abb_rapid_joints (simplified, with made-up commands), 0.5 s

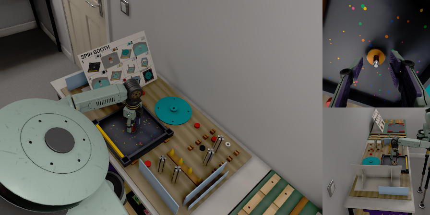R joints -103 109 81 114 69 90 -129, 542 290 61, 0 0 -100, 90 44 0, 53. Torso joints 610. Base. Camera 108 -318 1023, 48 47 -74, 77 -63 9
MoveAbsJ [-103.1,109.5,80.8,114.4,68.8,90.0,-128.9], v10, fine, tool0;
g_MoveTo 53.1;
Set_torso [610.3];
Set_base [0.0,0.0,0.0];

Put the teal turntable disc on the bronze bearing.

MoveAbsJ [-92.9,111.4,76.9,101.7,66.4,97.4,-122.9], v200, fine, tool0;
g_MoveTo 56.8;
Set_base [-0.1,0.1,0.0];
